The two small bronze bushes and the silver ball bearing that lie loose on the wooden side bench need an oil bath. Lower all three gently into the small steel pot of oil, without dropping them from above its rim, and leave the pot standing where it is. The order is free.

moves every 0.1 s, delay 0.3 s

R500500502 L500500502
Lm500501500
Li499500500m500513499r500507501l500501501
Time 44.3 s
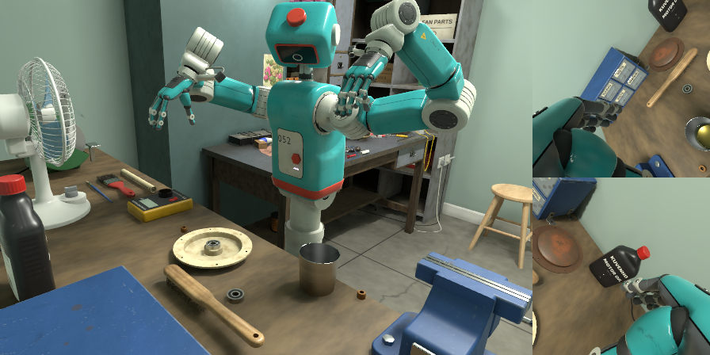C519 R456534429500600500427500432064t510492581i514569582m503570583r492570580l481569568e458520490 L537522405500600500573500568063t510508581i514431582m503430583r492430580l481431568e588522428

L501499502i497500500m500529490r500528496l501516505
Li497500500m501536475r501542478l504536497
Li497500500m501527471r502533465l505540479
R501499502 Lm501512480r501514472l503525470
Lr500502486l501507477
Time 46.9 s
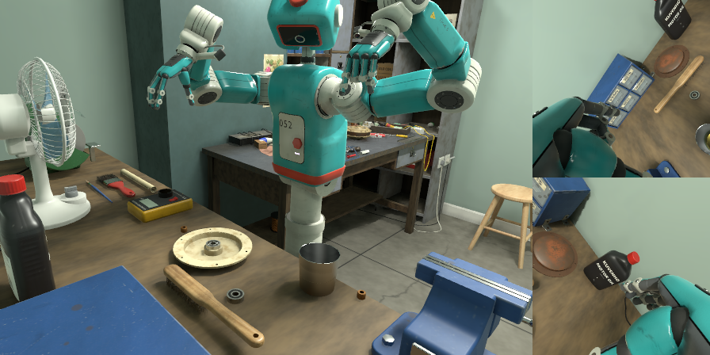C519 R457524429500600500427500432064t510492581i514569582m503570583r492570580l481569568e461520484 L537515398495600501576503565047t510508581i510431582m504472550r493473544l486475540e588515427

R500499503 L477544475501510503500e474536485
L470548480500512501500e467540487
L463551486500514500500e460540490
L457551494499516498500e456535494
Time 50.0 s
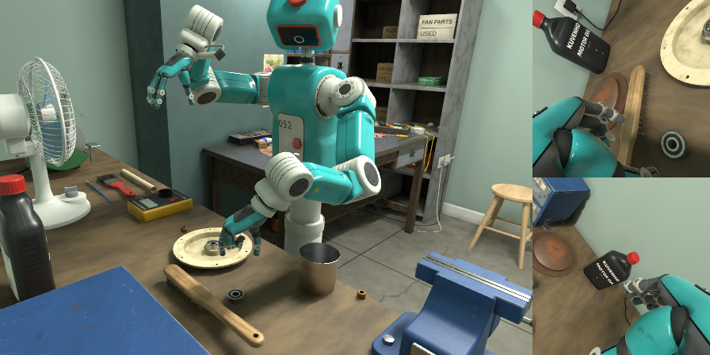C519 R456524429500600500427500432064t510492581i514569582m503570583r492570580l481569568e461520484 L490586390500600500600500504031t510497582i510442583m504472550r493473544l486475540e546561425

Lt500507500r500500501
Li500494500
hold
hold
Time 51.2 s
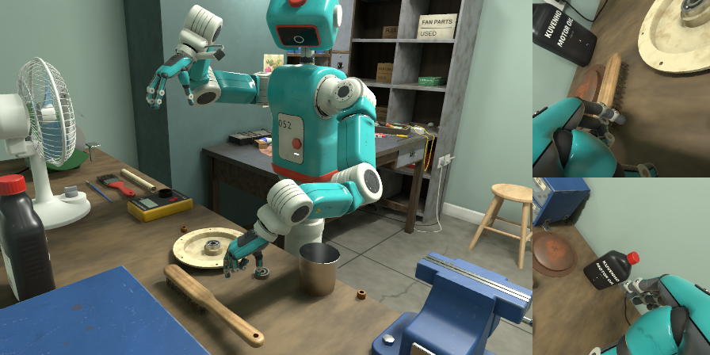C519 R456524429500600500427500432064t510492581i514569582m503570583r492570580l481569568e461520484 L494595396501600500600499509029t510496582i510443583m504472548r493474544l486475539e554567431

L507500513500497500500
hold
hold
hold
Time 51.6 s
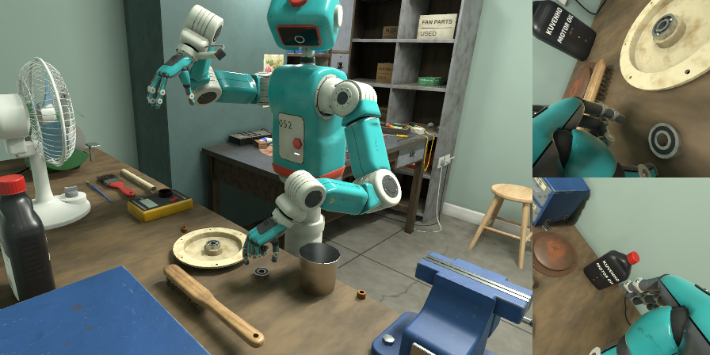C519 R456524429500600500427500432064t510492581i514569582m503570583r492570580l481569568e461520484 L501595407500600500598500521029t510496582i510443583m504472548r493474544l486475539e563570437

L500506504
L500512506
L500515505
L501514503
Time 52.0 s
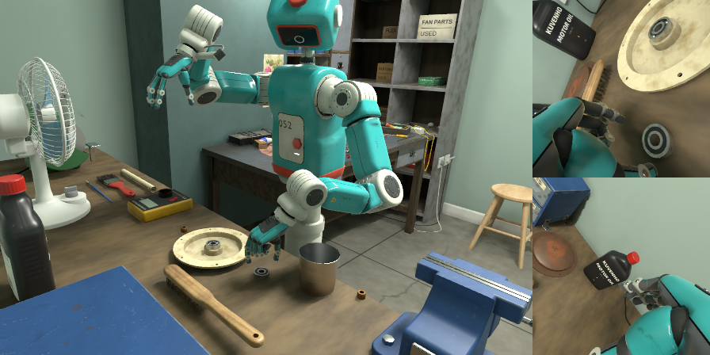C519 R456524429500600500427500432064t510492581i514569582m503570583r492570580l481569568e461520484 L501596407500600500598500521029t510496582i510443583m504472548r493474544l486475539e563570437

L501511502
L500507502
L500503502
hold
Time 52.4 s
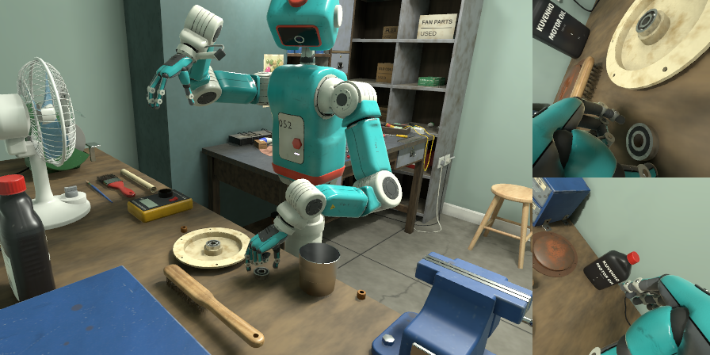C519 R456524429500600500427500432064t510492581i514569582m503570583r492570580l481569568e461520484 L501602409501600500598500521029t510496582i510443583m504472548r493474544l486475539e563571439

hold
Lt500494500i500504500
hold
Li500505500
Lt500495500i500505500
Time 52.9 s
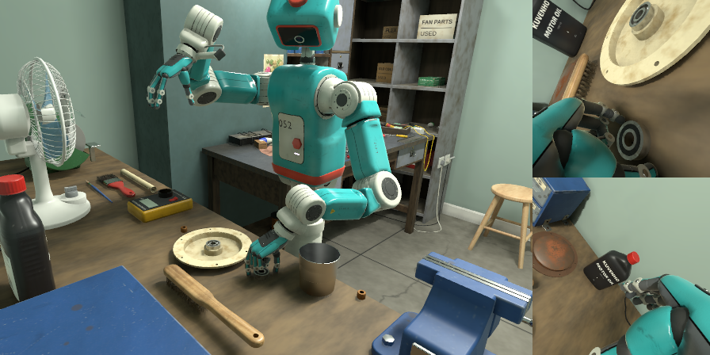C519 R456524429500600500427500432064t510492581i514569582m503570583r492570580l481569568e461520484 L501603409500600500598500521028t510495582i510443583m504472548r493474544l486475539e563572440

Li500505500
Lt500496500i500505500
Lt500499500i500502500
Lt501494499i501507499r500500499
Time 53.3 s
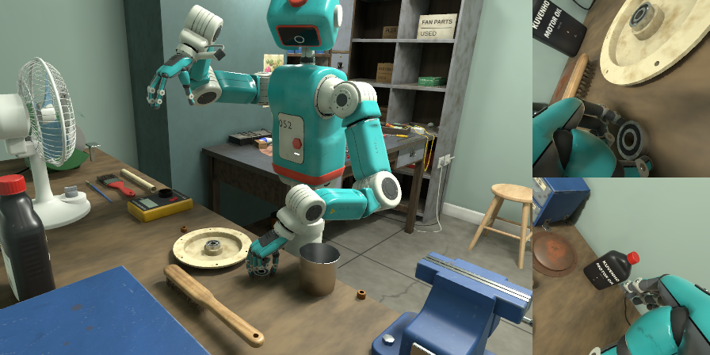C519 R456524429500600500427500432064t510492581i514569582m503570583r492570580l481569568e461520484 L501603409500600500598500521019t510489582i510449583m504472548r493474544l486475539e563572440

Lt501491498i501510498m500500498r500500498l501500498
Lt501490498i501511498
Lt500490498r500500498
Lm500500498r500500498l500500498
hold
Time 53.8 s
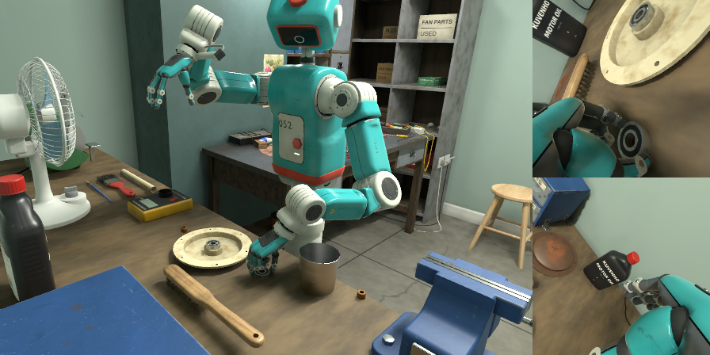C519 R456524429500600500427500432064t510492581i514569582m503570583r492570580l481569568e461520484 L501603409500600500598500521016t510487582i510451583m504472547r493474542l486475537e563572440

L500498501m500500498r500500498
L500492501
L500483501501500500500
L501471501501498500500m500500498r500499499l500499499
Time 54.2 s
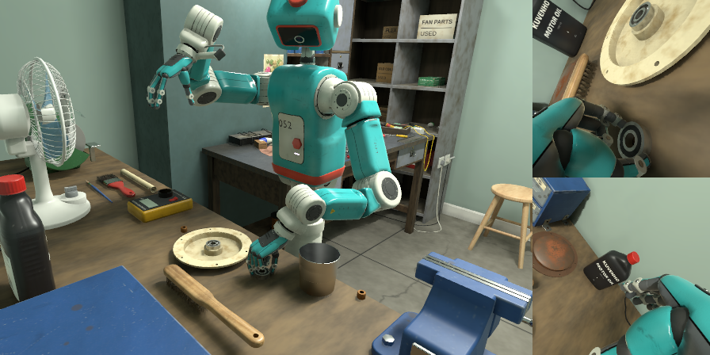C519 R456524429500600500427500432064t510492581i514569582m503570583r492570580l481569568e461520484 L501603409501600500598500521016t510487582i510451583m504471545r493474540l486475536e563572440

L502462501500495500500
L507457500500492501500e499494492
L516458498501489501500e503494493
L529470494502487501500
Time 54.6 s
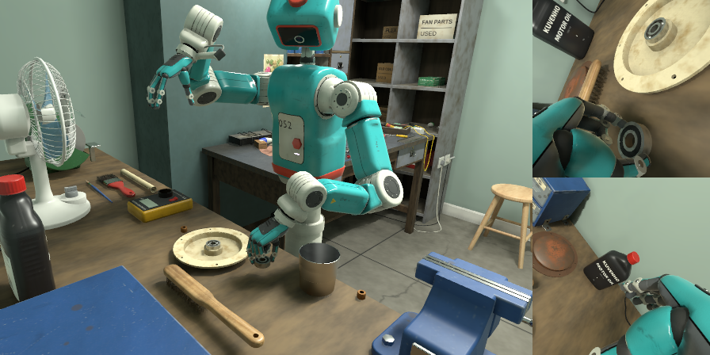C519 R456524429500600500427500432064t510492581i514569582m503570583r492570580l481569568e461520484 L501590408500600501597500526016t510487582i510451583m504471543r493473539l486474535e563570437

L539484491502487500500
L543494489501489500500
L541500489501490500500
L532503492501493500500
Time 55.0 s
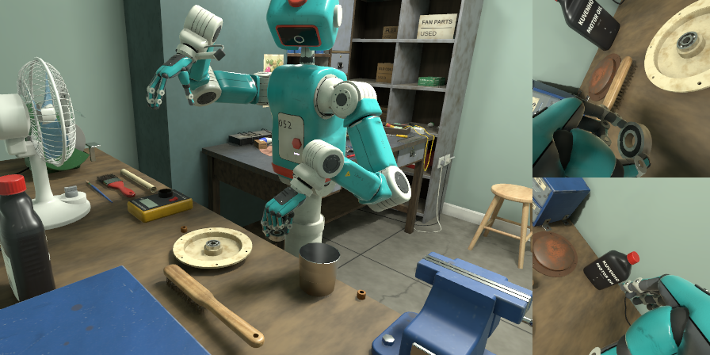C519 R456524429500600500427500432064t510492581i514569582m503570583r492570580l481569568e461520484 L512580406499600503591500541016t510487582i510451583m504471543r493473539l486474535e570567436

L522504495500496500500
L511502497
L504500500500499500500
hold
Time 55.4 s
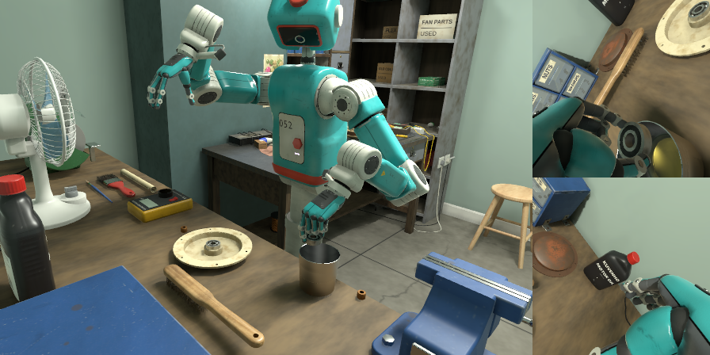C519 R457524429500600500427500432064t510492581i514569582m503570583r492570580l481569568e461520484 L526581402498600504586500551016t510487582i510451583m504471543r493473539l486474535e578566441

hold
L499507502
L499514502
L499516503499500500500
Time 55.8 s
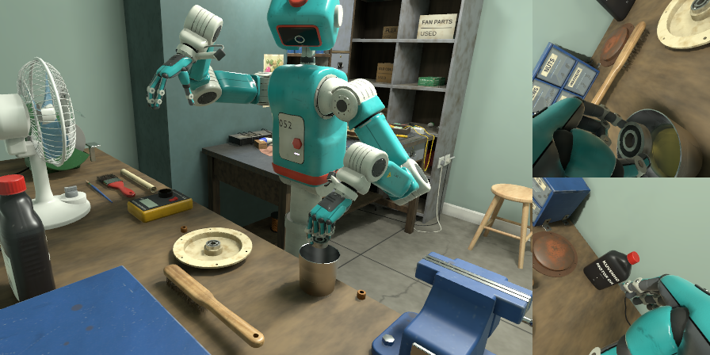C519 R456524429500600500427500432064t510492581i514569582m503570583r492570580l481569568e461520484 L527581401498600504586500551016t510487582i510451583m504471543r493473539l486474535e579566442

L499515503
L500512502
L500508502
hold
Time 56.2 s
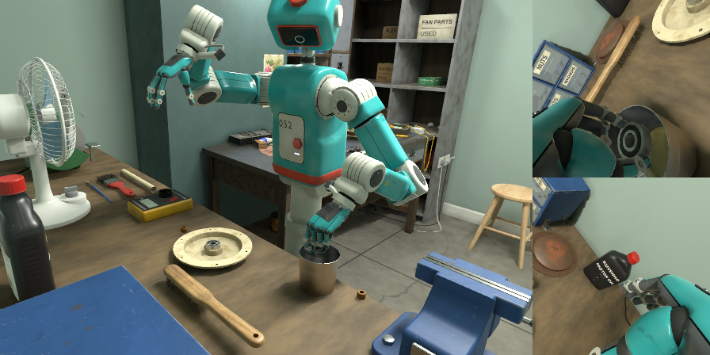C519 R456524429500600500427500432064t510492581i514569582m503570583r492570580l481569568e461520484 L526587402498600503586500551016t510487582i510451583m504471543r493473539l486474535e579568445

L500500502
hold
hold
Lt501495499i500505499
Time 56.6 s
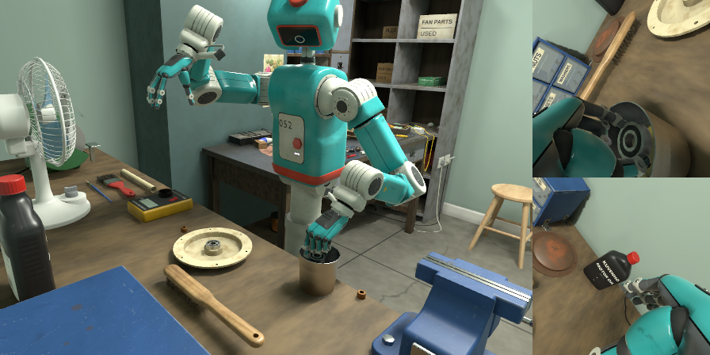C519 R456524429500600500427500432064t510492581i514569582m503570583r492570580l481569568e461520484 L526590402498600503586500551016t510487582i510451583m504471543r493473539l486474535e578568446

Lt501500500i500501500
Lt500502500i500498500
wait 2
Li500499500m500500501r500500501l500500501
Lm500500504r500500502l500500502
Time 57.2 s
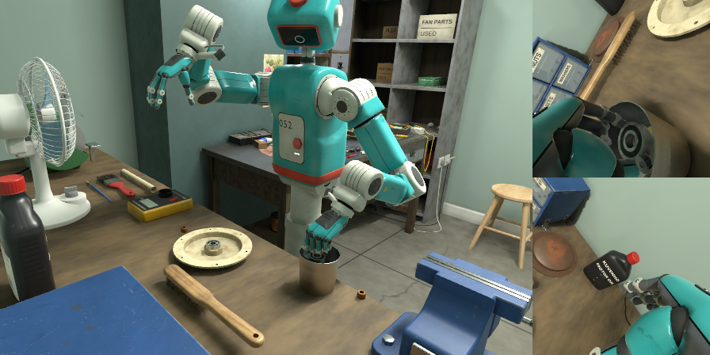C519 R456524429500600500427500432064t510492581i514569582m503570583r492570580l481569568e461520484 L526590402498600503586500551019t510489582i510449583m504471543r493473539l486474535e578568446

Lr500500502
Lm500500504r500500502
Ll500500501
Lr500500501
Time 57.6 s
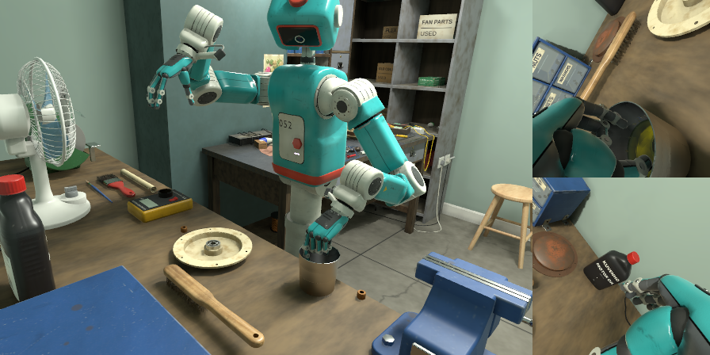C519 R456524429500600500427500432064t510492581i514569582m503570583r492570580l481569568e461520484 L526590402498600503586500551019t510489582i510448583m504472545r494473540l486474536e578568446

L500495501r500500501l500500501
L501488501
L505478499500498500500r500500501l501501501
L510470496499494499500m500500501l501501501
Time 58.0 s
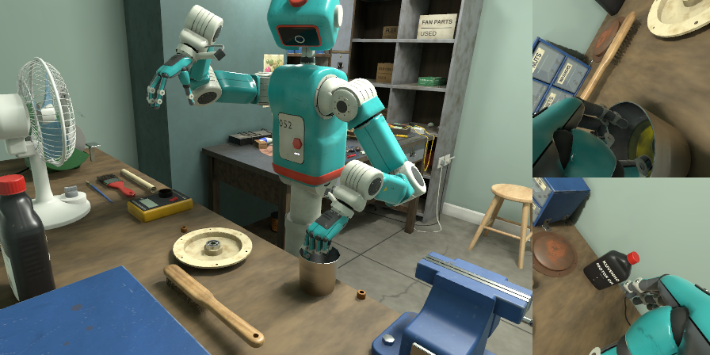C519 R456524429500600500427500432064t510492581i514569582m503570583r492570580l481569568e461520484 L526589402498600503586500551019t510489582i510448583m504472548r494473542l485474537e579568445

L520473493499489499500r500500501l500500501e503494495
L532486490499485499500l500500501
L537501489499483499500
L536512489499482499500
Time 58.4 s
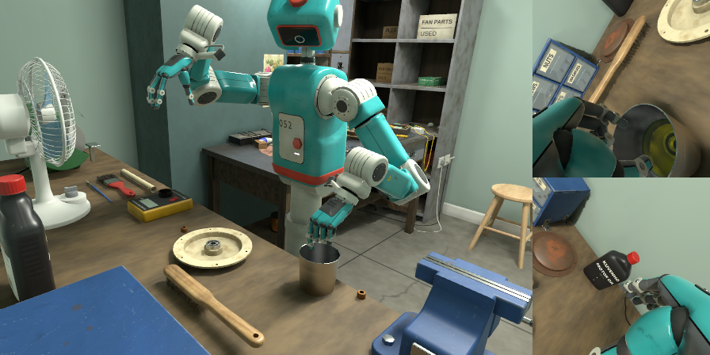C519 R456524429500600500427500432064t510492581i514569582m503570583r492570580l481569568e461520484 L529580400499600502583500556020t510489582i510448583m504472548r494473543l486475538e580566443

L528523491499483499500
L518533495499484498500
L509534498499487499500
L503527501499492499500
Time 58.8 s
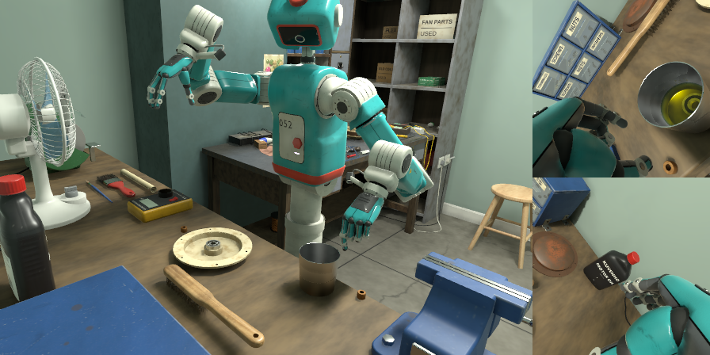C519 R457524429500600500427500432064t510492581i514569582m503570583r492570580l481569568e461520484 L545583395499600501564500577020t510489582i510448583m504472549r494473543l486474539e583567450

L500517502
L500507501500499500500
L500501501
hold
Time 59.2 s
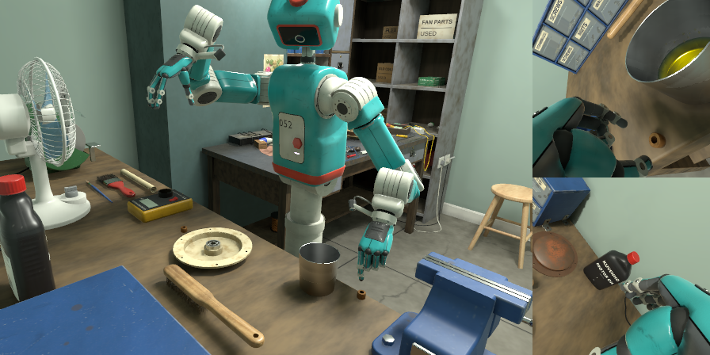C519 R456524429500600500427500432064t510492581i514569582m503570583r492570580l481569568e461520484 L547594394501600500553500585020t510489582i510448583m504472549r494473543l486474539e581570455

hold
hold
hold
L500499501
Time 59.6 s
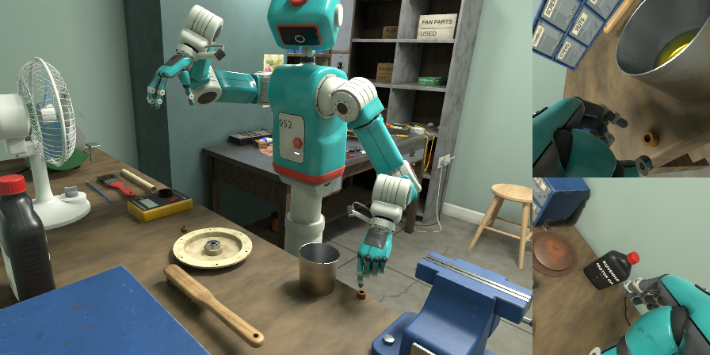C519 R457524429500600500427500432064t510492581i514569582m503570583r492570580l481569568e461520484 L547596394500600500553500585020t510489582i510448583m504472549r494473543l486474539e580571455

hold
hold
L498506500t500499500i500502500
L497512498t500493499i500507499m500500499l500500499
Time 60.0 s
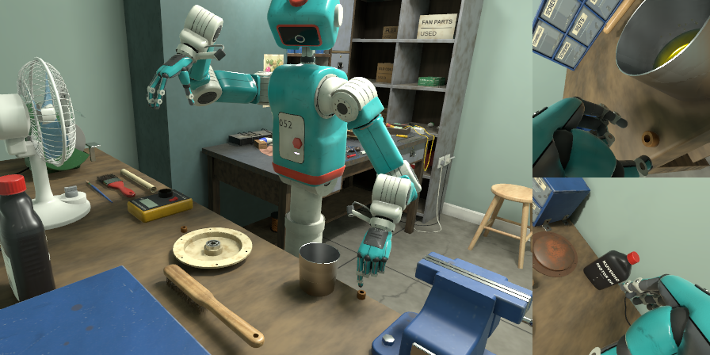C519 R456524429500600500427500432064t510492581i514569582m503570583r492570580l481569568e461520484 L547595394500600500553500585020t510489582i510448583m504472549r494473543l486474539e580571455

L498513499t500499500i500501500m500499500l500499500
L499513500t500494499i500506499
L500510501t500502500i500499500m500500501l500500501
L500506501
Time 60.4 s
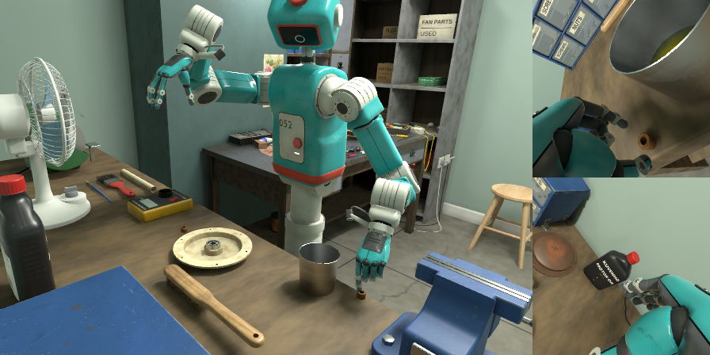C519 R456524429500600500427500432064t510492581i514569582m503570583r492570580l481569568e461520484 L547599393500600500553500585014t510486582i510452582m504472548r494473543l486474539e579571455

L500503502t500503501
hold
hold
hold
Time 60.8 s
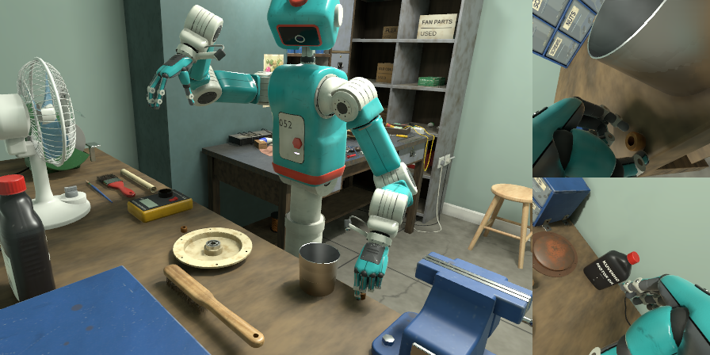C519 R456524429500600500427500432064t510492581i514569582m503570583r492570580l481569568e461520484 L546603393500600500553500585016t510487582i510451582m504471549r494473543l486474540e578572456

Lt500494500i500504500
hold
Lt500494500i500504500
Lt500495500i500504500
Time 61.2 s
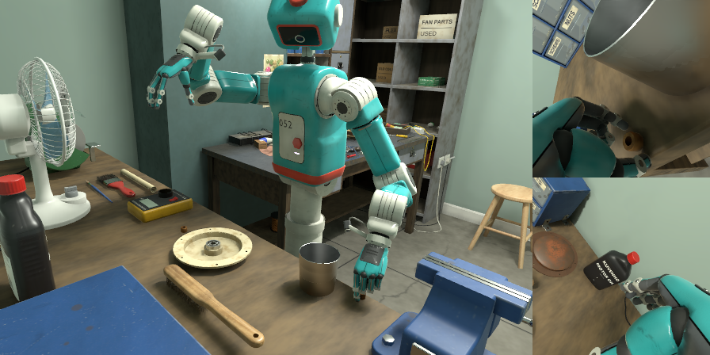C519 R456524429500600500427500432064t510492581i514569582m503570583r492570580l481569568e461520484 L546603393500600500553500585016t510487582i510451582m504472549r494473543l486474540e578572456

Lt500496500i500504500
Lt500495500i500504500
Lt500498499i500501499
Lt501492497i501507498m500500499l500500499
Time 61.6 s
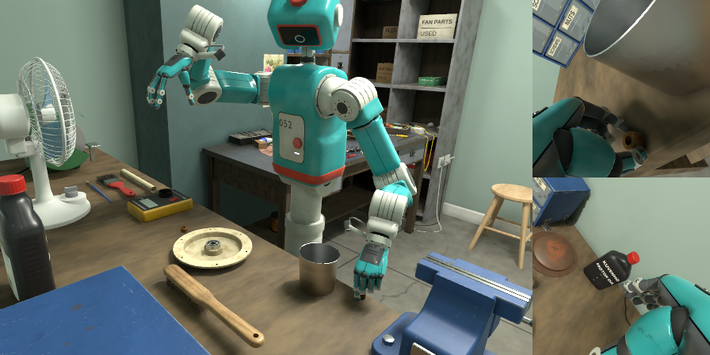C519 R456524429500600500427500432064t510492581i514569582m503570583r492570580l481569568e461520484 L546603393500600500553500585007t510480582i510456583m504472549r494473543l486474540e578572456

Lt501490496i501509497m500500498r500500498l501500498
Lt500491497
Lm500500498l501500498
Lt500494498i501507498m500500498r500500498
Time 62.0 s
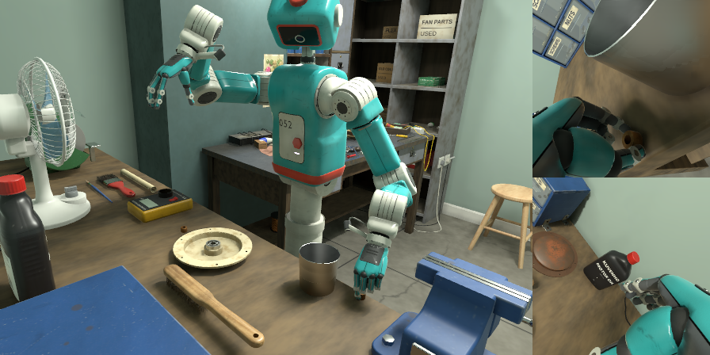C519 R456524429500600500427500432064t510492581i514569582m503570583r492570580l481569568e461520484 L546603393500600500553500585004t510478582i510457582m504472548r494473543l486474539e578572456

Lt501497499i501505499m500500498l500500498
L501498501
L501491501t501496499l500499499
L500482501499501500500t500495499
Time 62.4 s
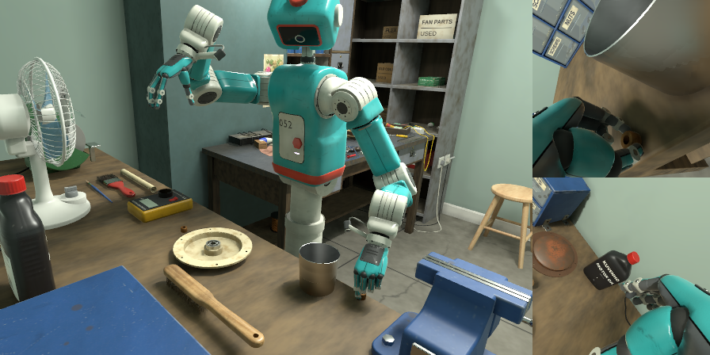C519 R456524429500600500427500432064t510492581i514569582m503570583r492570580l481569568e461520484 L546603393500600500553500585004t510478582i510457582m504471546r494473541l486474537e578572456

L499473502498504497500
L499467502497508492500
L498467502497511490500
L497470503496513489500
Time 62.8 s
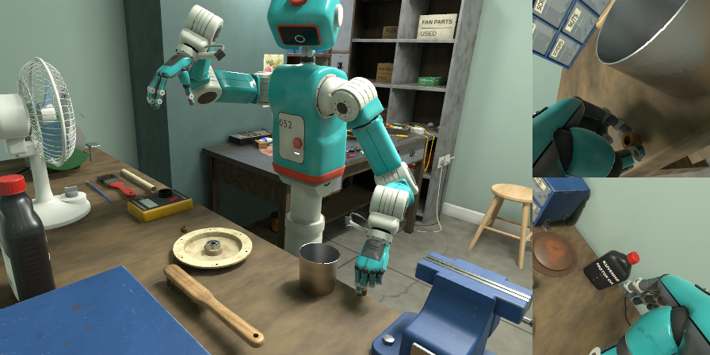C519 R456524429500600500427500432064t510492581i514569582m503570583r492570580l481569568e461520484 L546598392501600499554500584005t510479582i510457583m504472545r494473540l486473536e580570454

L494474504496513489500
L491477505496513489500
L485483507496513489500
L480489510496513489500
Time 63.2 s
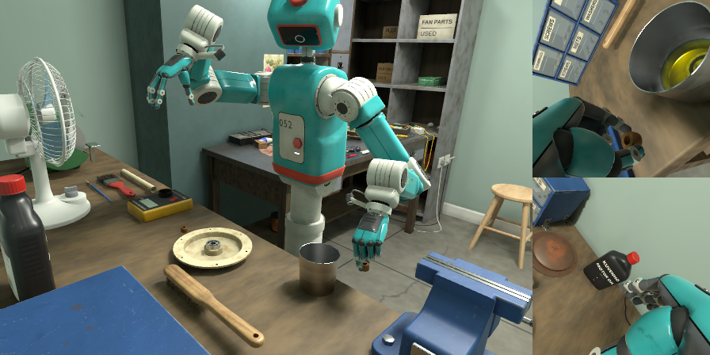C519 R456524429500600500427500432064t510492581i514569582m503570583r492570580l481569568e461520484 L546585393515599493567495574005t510479582i510457583m504472545r494473540l486473536e584565447

L476496512496513489500
L474502512496512490500
L476504511497510492500
L480504510498507494500
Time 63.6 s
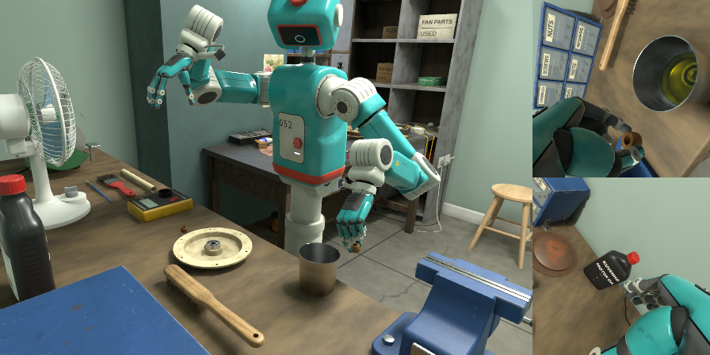C519 R456524429500600500427500432064t510492581i514569582m503570583r492570580l481569568e461520484 L539579395529594483578487561005t510479582i510457583m504472545r494473540l486473536e583561440

L489502507498504497500
hold
L500500502
hold
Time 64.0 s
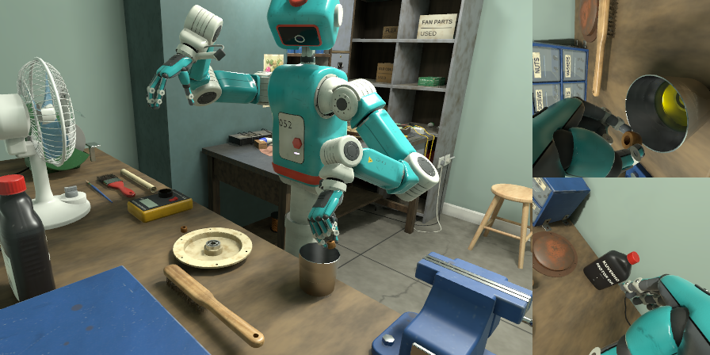C519 R456524429500600500427500432064t510492581i514569582m503570583r492570580l481569568e461520484 L529581399537590475584480551005t510479582i510457583m504472545r494473540l486473536e578561435

hold
L501507501
L502514501
L502518501501500500500
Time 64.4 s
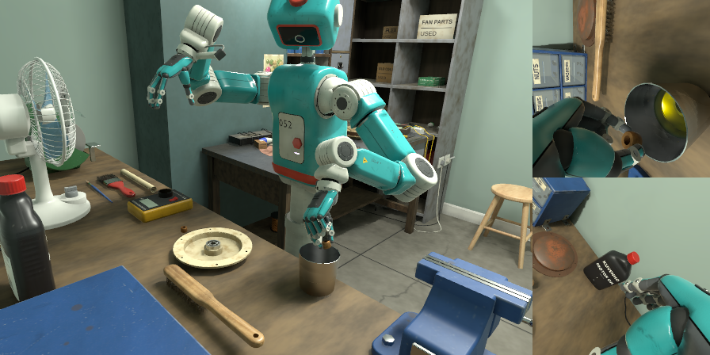C519 R457524429500600500427500432064t510492581i514569582m503570583r492570580l481569568e461520484 L529581399537589474584480550005t510479582i510457583m504472545r494473540l486473536e578561435

L502519501t502495499
L502518501
L501516501
L501512501500500499500
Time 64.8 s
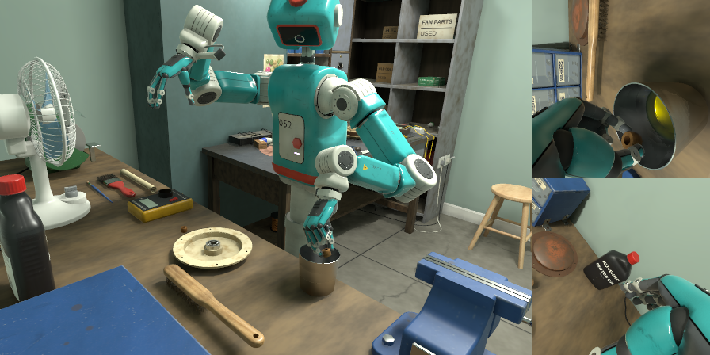C519 R456524429500600500427500432064t510492581i514569582m503570583r492570580l481569568e461520484 L530588399537590475584479550005t510479582i510457583m504472545r494473540l486473536e579563438

L501508501
hold
hold
Lt499495499
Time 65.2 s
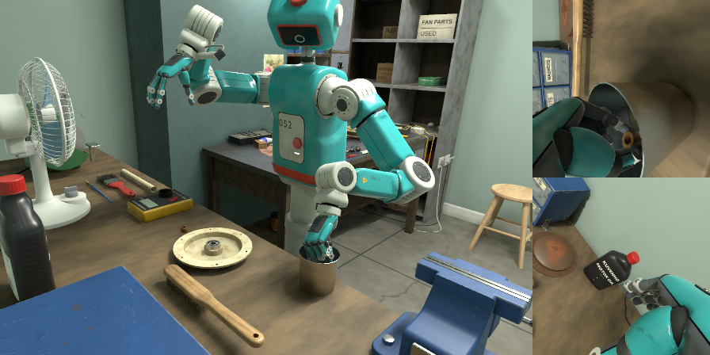C519 R456524429500600500427500432064t510492581i514569582m503570583r492570580l481569568e461520484 L530594398538589476584478550005t511479582i510457583m504472545r494473540l486473536e579564440

hold
Lt499496499i500504499
Lt501499500i500501500
Lt501501500i500499500
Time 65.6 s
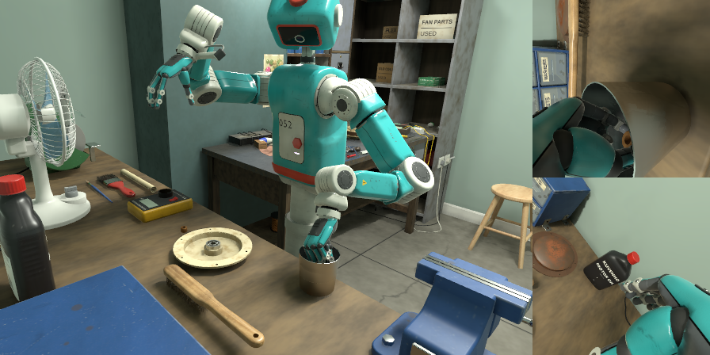C519 R456524429500600500427500432064t510492581i514569582m503570583r492570580l481569568e461520484 L530594398538589476584478550005t510479582i510457583m504472545r494473540l486473536e579564440

Lt501502500i500498500
hold
hold
Lt500502500i500501500m500500501r500500501l500500501
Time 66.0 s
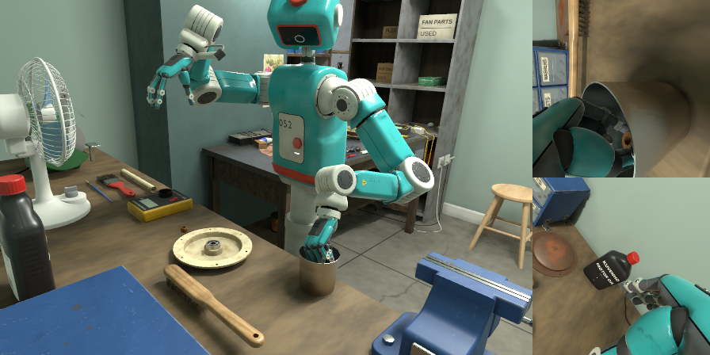C519 R456524429500600500427500432064t510492581i514569582m503570583r492570580l481569568e461520484 L530594398538589476584478550006t511480583i510456583m504472545r494473540l486473536e579564440

Lt499502500i500501500m500500502r500500503l500500502
Lm500501502
Lm500500502r500501502
Lr500500501l500500501
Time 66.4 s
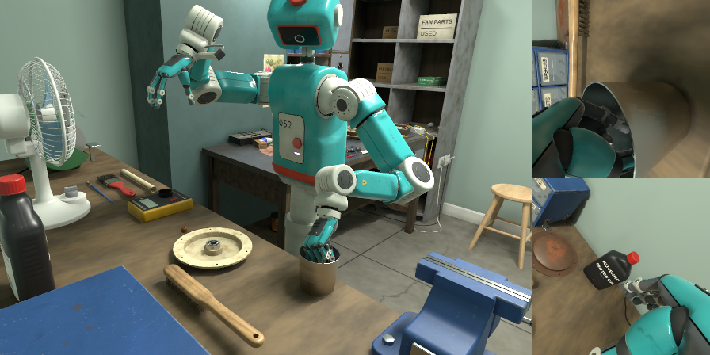C519 R456524429500600500427500432064t510492581i514569582m503570583r492570580l481569568e461520484 L530594398538589476584478550008t511482582i510455583m504472545r494473540l486473536e579564440

L500498501
L500492502m500500501l500501502
L499483503l500501501
L497471503
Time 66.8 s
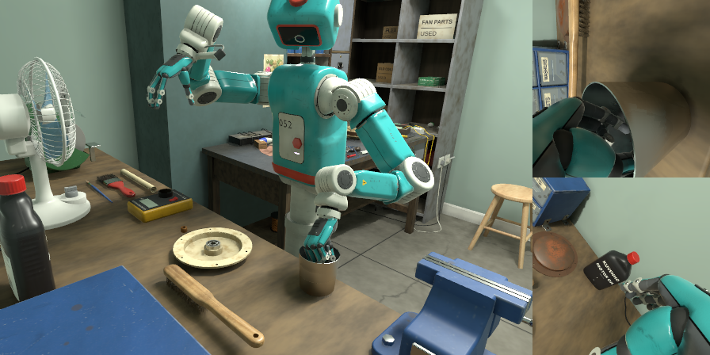C519 R456524429500600500427500432064t510492581i514569582m503570583r492570580l481569568e461520484 L530594398538589476584478550009t510483582i510456583m504472548r494473543l486473538e579564440

L494464505500501501500m500499501
L483469514502504502500
L471479523504506503500
L463490529504507503500e466511492
